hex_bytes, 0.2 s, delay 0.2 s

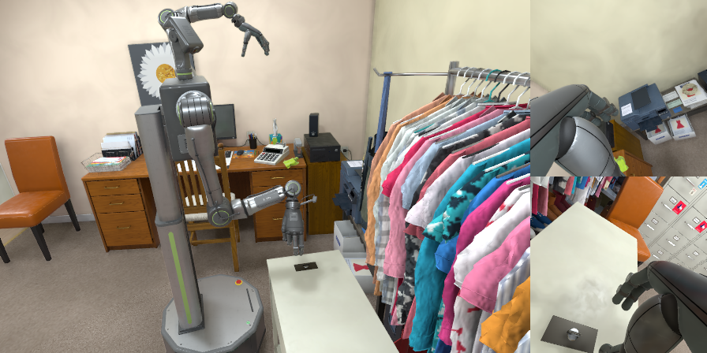R 94 795 1060, 0 100 -1, -8 -1 -100, 60, tips 18 17 147, 28 94 149, 8 95 149, -12 48 79, -26 47 71. L -57 30 1796, 0 100 0, -97 0 -24, 114, tips 18 13 147, 25 -124 148, 5 -124 149, -15 -125 145, -33 -123 122. Camera 1637, -2 40 92, 100 6 0

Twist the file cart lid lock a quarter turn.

done
